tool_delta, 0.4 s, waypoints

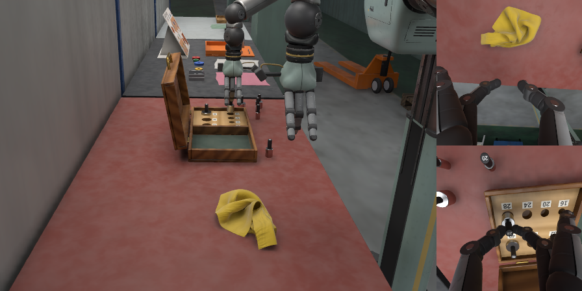R 64 511 1668, -1 100 -5, 3 -5 -100, 7, tips 0 -14 144, 23 88 141, 0 11 147, -23 81 144. L 180 353 956, 0 100 0, -2 0 100, 28, tips 0 24 145, 23 -101 131, 0 -22 147, -23 -101 131. Base. Camera 611, 1 40 92, 100 -2 0

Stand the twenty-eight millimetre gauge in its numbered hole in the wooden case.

R501502500500500500493t500514494i500501500m500477488r500500500 L500500500500500500501t500500500i500498498m500500500r500498498 B500500500
